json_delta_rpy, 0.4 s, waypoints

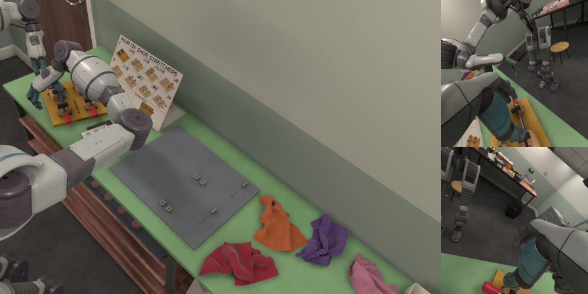R 583 230 180, 7 8 -99, -83 56 -1, 70, tips 21 12 153, 34 103 154, 9 103 154. L 685 374 210, 0 0 -100, 57 82 0, 70, tips 21 -12 154, 34 -103 155, 9 -103 154. Base. Camera -210 -835 1303, 64 22 -74, 45 -88 13

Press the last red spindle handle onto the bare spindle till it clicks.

{"right": {"position": {"x": -1.1, "y": -0.9, "z": 1.1}, "thumb": {"thumb_x": -0.1, "thumb_y": -0.2, "thumb_z": 0.1}, "index": {"index_x": 0.1, "index_y": -0.3, "index_z": 0.0}, "middle": {"middle_x": 0.0, "middle_y": -0.3, "middle_z": -0.1}}, "left": {"position": {"x": 0.1, "y": 0.0, "z": -0.2}, "thumb": {"thumb_x": 0.1, "thumb_y": 0.3, "thumb_z": 0.0}, "index": {"index_x": -0.1, "index_y": 0.3, "index_z": 0.0}, "middle": {"middle_x": 0.0, "middle_y": -0.2, "middle_z": 0.0}}}
